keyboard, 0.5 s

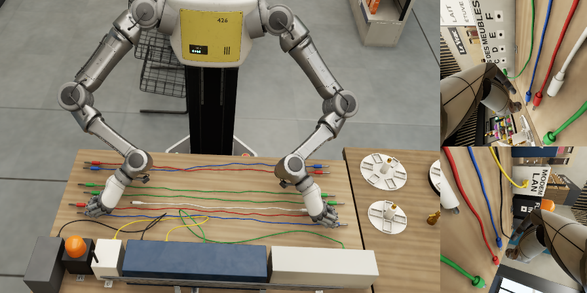R -404 1201 738, -83 56 4, -4 0 -100, 12, tips 15 31 134, 16 70 135, 7 47 80, -11 43 71. L 413 1202 708, 83 56 -7, 8 1 100, 11, tips 15 -31 134, 16 -71 136, 7 -47 80, -11 -43 71. Base. Camera 1246, 2 76 65, 100 -3 0

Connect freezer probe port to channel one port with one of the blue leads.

R> a1 f22 L> d2 f22 q3 x1
